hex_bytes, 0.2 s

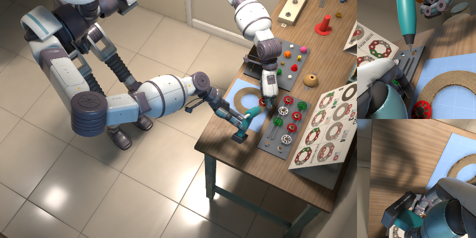R 153 1298 673, 75 12 -65, 20 89 40, 40, tips 30 49 154, 33 97 156, 5 121 154. L 291 1453 873, 1 100 -3, -16 3 99, 36, tips 21 -20 141, 23 -97 142, 9 -56 87. Base. Camera 1476, -7 88 48, 100 8 0

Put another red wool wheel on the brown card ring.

800800800800800800CB58008008008008008008008008007067CD73B8007F7714AEE80E8037FE80080080080080C827800800800
